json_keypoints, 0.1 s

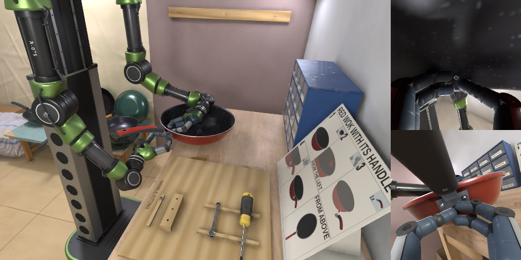R 315 34 929, 57 75 34, 82 -52 -24, 0, tips 0 -7 130, 12 9 131, -12 1 128. L 318 39 943, -59 -75 -31, 70 -66 27, 5, tips 0 11 128, 12 -13 131, -12 -8 129. Base. Camera 699 -742 1439, -29 82 -49, 94 34 2
{"right": {"points": [246.2, -55.8, 887.8, 306.7, 38.9, 931.2, 323.1, 28.5, 926.3], "thumb": [0.0, -7.2, 129.6], "index": [11.5, 8.6, 131.2], "middle": [-11.5, 1.2, 128.3]}, "left": {"points": [387.9, 128.4, 980.5, 326.5, 30.3, 946.3, 308.8, 47.1, 939.5], "thumb": [0.0, 11.5, 128.4], "index": [11.5, -13.4, 130.7], "middle": [-11.5, -8.5, 128.5]}, "base": [0.0, 0.0, 0.000]}

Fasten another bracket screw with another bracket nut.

{"right": {"points": [246.3, -55.9, 887.6, 306.9, 38.7, 931.0, 323.2, 28.4, 926.1], "thumb": [0.0, -1.1, 125.8], "index": [11.5, -2.4, 124.3], "middle": [-11.5, -0.4, 127.4]}, "left": {"points": [384.7, 131.7, 979.1, 332.6, 29.7, 940.8, 309.1, 43.3, 946.2], "thumb": [0.0, 12.5, 128.8], "index": [11.5, -12.2, 130.7], "middle": [-11.5, -10.8, 129.7]}, "base": [-0.1, 0.0, 0.000]}
